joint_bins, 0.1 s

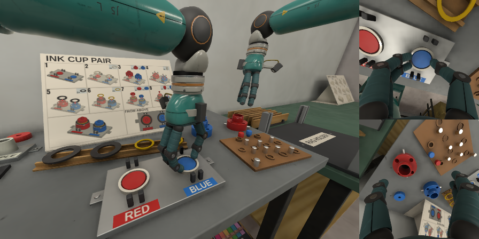R joints 81 83 -67 78 -73 87 56, 503 -424 127, -2 17 -99, -74 66 12, 126, tips 0 -75 146, 12 74 147, -12 74 147. L joints 99 10 -78 78 -94 86 15, 393 -136 34, 0 2 -100, 29 -96 -2, 36, tips 0 31 145, 12 -22 146, -12 -23 146. Torso joints 468. Base. Head -23 20. Camera 193 -37 209, 86 -37 -34, -40 -92 0

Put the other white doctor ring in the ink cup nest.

136 126 118 125 126 127 122 255 128 128 128 128 128 128 128 128 128 128 128 128 128 128 128 128 44 128 128 128 128 128 128 128 128 128 128 128 128 128 128 128
